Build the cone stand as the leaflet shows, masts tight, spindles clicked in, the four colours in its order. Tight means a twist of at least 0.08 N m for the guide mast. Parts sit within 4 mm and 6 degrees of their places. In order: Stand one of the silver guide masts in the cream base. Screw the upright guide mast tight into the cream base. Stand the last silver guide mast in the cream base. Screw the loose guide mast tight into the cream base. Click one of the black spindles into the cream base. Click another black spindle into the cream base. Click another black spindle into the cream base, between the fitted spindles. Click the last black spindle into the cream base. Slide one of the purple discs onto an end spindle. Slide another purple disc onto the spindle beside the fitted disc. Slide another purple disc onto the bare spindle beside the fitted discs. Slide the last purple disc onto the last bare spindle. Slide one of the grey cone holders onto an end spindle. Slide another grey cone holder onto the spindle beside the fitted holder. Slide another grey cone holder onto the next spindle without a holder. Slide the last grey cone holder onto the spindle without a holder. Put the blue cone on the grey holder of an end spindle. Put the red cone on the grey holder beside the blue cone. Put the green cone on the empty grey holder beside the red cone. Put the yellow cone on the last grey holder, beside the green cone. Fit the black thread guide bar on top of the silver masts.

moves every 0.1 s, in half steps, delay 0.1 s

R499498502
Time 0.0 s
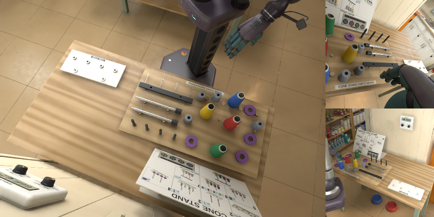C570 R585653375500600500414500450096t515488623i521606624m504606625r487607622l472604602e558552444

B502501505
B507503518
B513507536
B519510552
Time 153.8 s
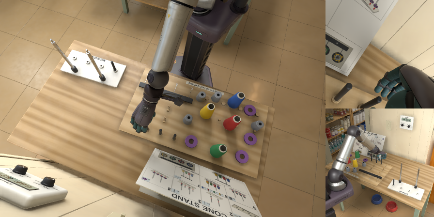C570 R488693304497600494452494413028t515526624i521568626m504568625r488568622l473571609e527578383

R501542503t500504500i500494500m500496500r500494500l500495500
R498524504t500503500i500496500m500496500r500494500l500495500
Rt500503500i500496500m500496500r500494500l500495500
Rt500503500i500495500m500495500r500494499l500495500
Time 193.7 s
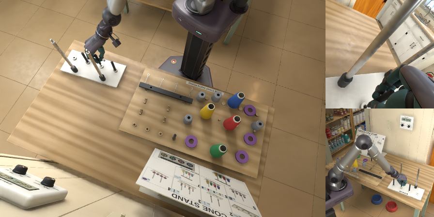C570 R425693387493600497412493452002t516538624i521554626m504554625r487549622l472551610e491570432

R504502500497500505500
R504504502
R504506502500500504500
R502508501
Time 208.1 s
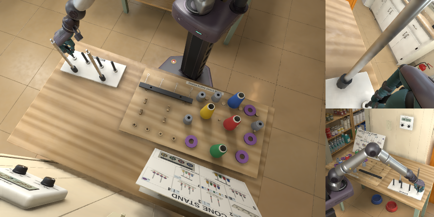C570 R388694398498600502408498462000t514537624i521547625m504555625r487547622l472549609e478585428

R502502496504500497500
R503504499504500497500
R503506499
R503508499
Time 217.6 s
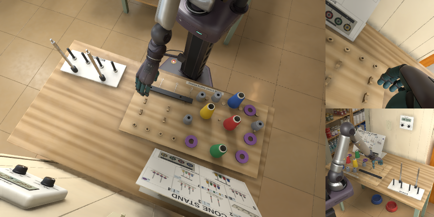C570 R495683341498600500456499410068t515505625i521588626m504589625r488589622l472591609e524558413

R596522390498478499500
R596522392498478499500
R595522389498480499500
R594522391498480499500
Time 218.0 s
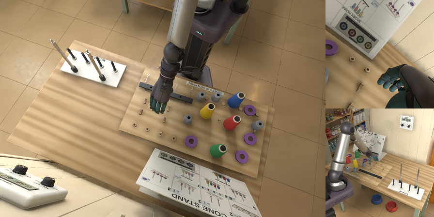C570 R508686325499600500466499406068t515505625i521588626m504589625r488589622l472591609e529562403

R595524389498480499500
R594526391498482499500
R594530391498484499500
R592532395498484499500
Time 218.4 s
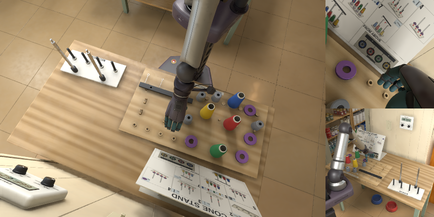C570 R525691305500600499477499403068t515505625i521588626m504589625r488589622l472591609e541571387

R584538406497486501500
R571540422497490501500
R549540447497494501500
R528536468498496499500
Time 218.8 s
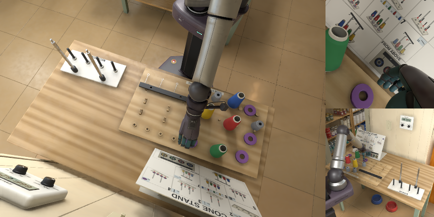C570 R537698291500600499483499401068t515505625i521588626m504589625r488589622l472591609e551580378

R514526487
hold
hold
hold
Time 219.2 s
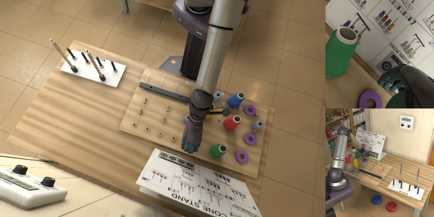C570 R539701289500600499484499401068t515505625i521588626m504589625r488589622l472591609e550583376

R499498502
hold
R499502502
R498508504499500502500
R498518504
R498528504
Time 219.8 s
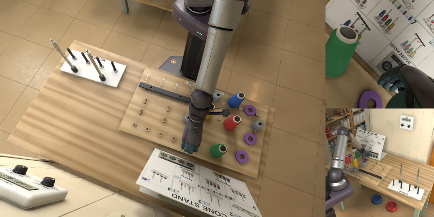C570 R538702289500600498484498401068t515505625i521588626m504589625r488589622l472591609e550584375

R498532504t500503500i500496500m500495500r500496500l500495500
R500528504
R500520504i500496500m500495500r500496500l500495500
Rt500503500i500496500m500495500r500495500l500495500
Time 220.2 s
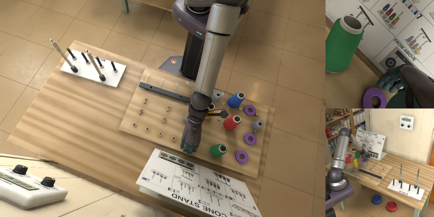C570 R538707289499600498484498401061t515508625i521584626m504584625r488585622l473585609e548587373

Ri500496500m500495500l500494500
Rt500503500i500495500m500495500r500495500l500495500
Rt500503500i500495500m500495500r500495500l500495500
Ri500495500m500495500r500495500l500494500
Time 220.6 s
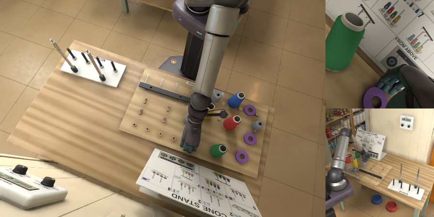C570 R538707290499600498484498401055t515508625i521578626m504578625r488579622l473578609e548587373

Rt500504500i500494500m500495500r500494500l500495500
Rt500501500i500499500m499500500r500494500
Rt501507499i500498499m500499499
Rt501513499i500495499m500498499
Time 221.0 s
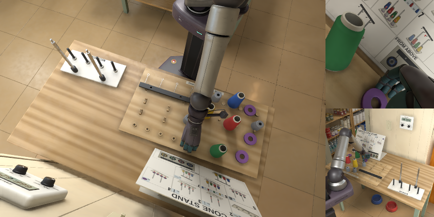C570 R538708289499600498484498401054t515508624i521576626m504576625r488572622l472573609e548587373

R501498503t501516499i500493499m500496499
R499486502
R497470501t501517499i500491499m500494499r500497500l500497500
R486446513500498500500i499490499
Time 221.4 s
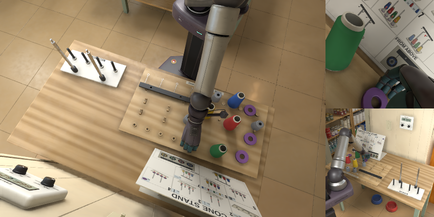C570 R538706289499600498484498401051t515510624i521576626m504576625r488571622l472573609e548586373

R471428530500496500500
R446424555500492500500
R424428575500490500500
R408440592500488500500
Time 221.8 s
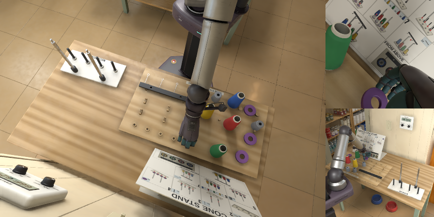C570 R532696296499600498487498401051t515510625i521576626m504575625r488569622l472571609e541577381

R400450599500486500500
R397462604500486500500
R396468606500484500500
R396474606500484500500
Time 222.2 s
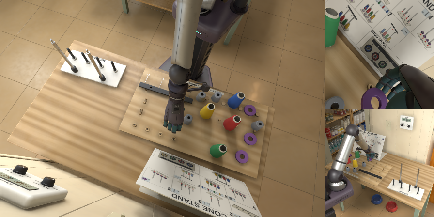C570 R515689311499600498495498400051t515510625i521576626m504575625r488568622l472571609e519569396

R394476607501482498500e379492617
R394478607501482498500e393498620
R392478606498482499500e406504622
R392478606498482499500e419506623
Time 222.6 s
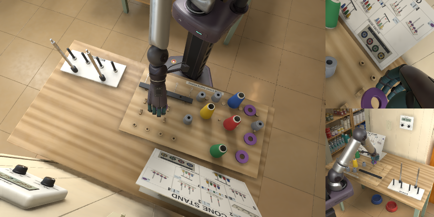C570 R499685328499600499504499400051t515510625i521576626m504575625r488568622l472571609e501568415

R391478608498482499500e434510621
R391478608500482500500e448510615
R393480608500484500500
R394480607501484498500
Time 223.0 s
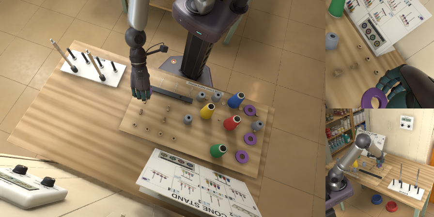C570 R484682342500600498513498401051t515510625i521576626m504575625r488568622l472571609e493569429

R394482607501484498500
R394482607501484498500
R394484607500484500500
R393486608500486500500
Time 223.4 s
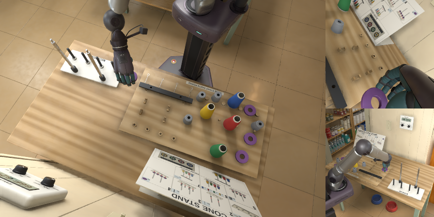C570 R464679361500600498523498403051t515510625i521576626m504575625r488568622l472571609e487572448

R396492606500488500500
R403500598502490501500
R417508585502492501500
R440518561502494501500
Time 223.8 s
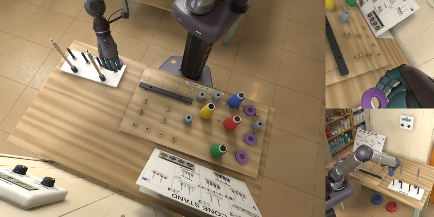C570 R448679376500600498529498404051t515510625i521576626m504575625r488568622l472571609e484577457

R463522539
R483520520
R494510508
hold
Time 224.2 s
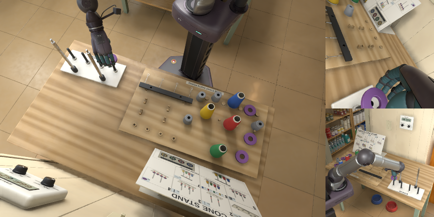C570 R444682381500600498530498405051t515510625i521576626m504575625r488568622l472571609e482580459

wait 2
R504502497
R505508496501500498500
R505518496
R504530497
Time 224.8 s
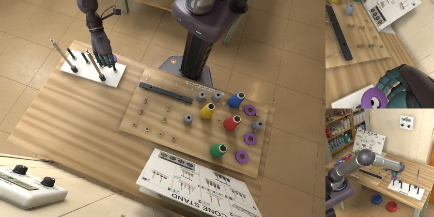C570 R444683381500600499530499405051t515510625i521576626m504575625r488568622l472571609e481581458

R503540499
R502550501t500516498i500490498
R502556501
R502562501
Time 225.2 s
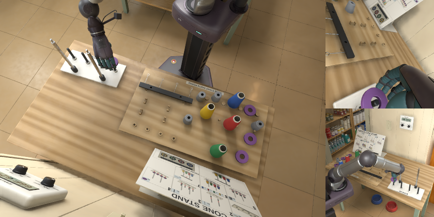C570 R444690380501600499530499405051t514510624i521576626m504575625r488568622l472571609e477585458

R503562499
R503560499
R502552501
R502544501
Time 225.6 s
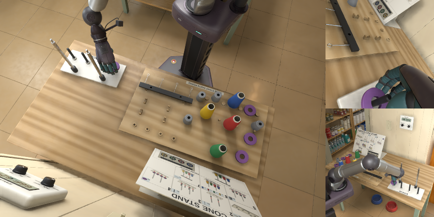C570 R444700380501600499530499405051t514510624i521576625m504575625r488568622l472571609e473591458

R502534501
R502524501t501512499i500493499m500496499
R502516501t500504500i500498500m500499500
Rt500499500i500501500m500501500r500501500l500501500
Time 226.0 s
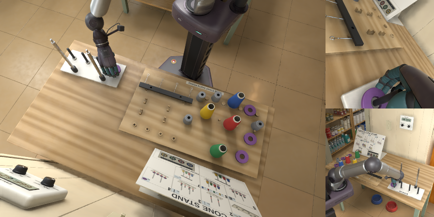C570 R444705380501600499530499405051t514510624i521576626m504575625r488568622l472571609e471594457

Rt500497500i500503500m500503500r500504500l500504500
Rt500495500i500505500m500505500r500506500l500506500
Rt501492500i500512500m500512500r500519500l500519500
Rt501497500i500510500
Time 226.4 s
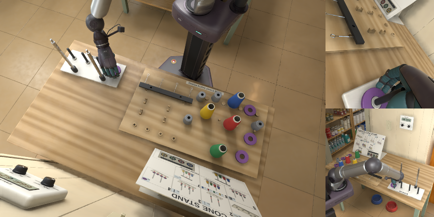C570 R444706380501600499530499405060t514506624i521580626m504580626r488574622l472576609e471595457

Rt501500500i500506500m500506500r500512499
Rt500503500
R502492501t500502500
R502480501
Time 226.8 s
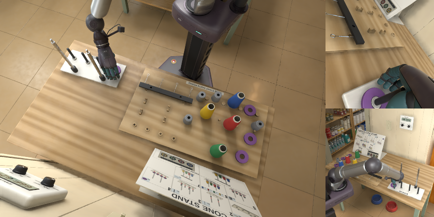C570 R444706380501600499530499405070t515504624i521589626m504588626r488589621l473589609e471595457

R506464497
R520452488
R542448472
R570450453
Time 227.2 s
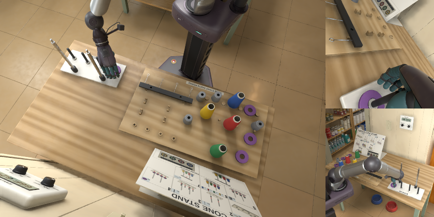C570 R445701379501600499530499405069t515505624i521589626m504588626r488589621l473589609e474590457

R593456436500502500500
R608462424e531448453
R616468417e531452446
R621472417500502500500e531456442
